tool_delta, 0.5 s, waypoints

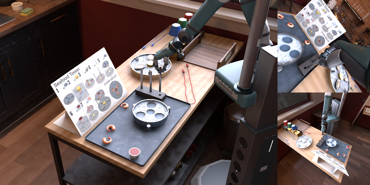R 113 964 1499, 0 100 0, -98 0 22, 3, tips 15 38 125, 25 55 126, 6 57 126. Base. Camera 2016, 0 60 80, 100 1 0

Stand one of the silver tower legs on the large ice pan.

R331604467500500532497t502509497i498495498m500496498 B500500500
